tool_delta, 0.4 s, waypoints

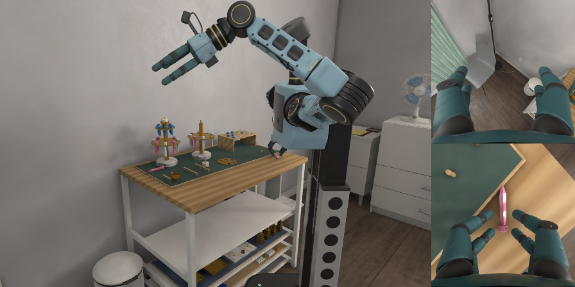R 371 570 1761, 2 97 22, 100 0 -9, 29, tips 18 -23 131, 19 23 131, -19 22 131, -19 -22 131. L -121 39 773, -84 54 1, 1 0 100, 112, tips 19 66 131, 19 -66 131, -19 -66 131, -19 66 131. Base. Camera 606, 0 28 96, 100 0 0

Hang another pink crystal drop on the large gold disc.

R499500515500500499499t500499500i500500500m500500500r500500500 L500500500500500500500 B500500500
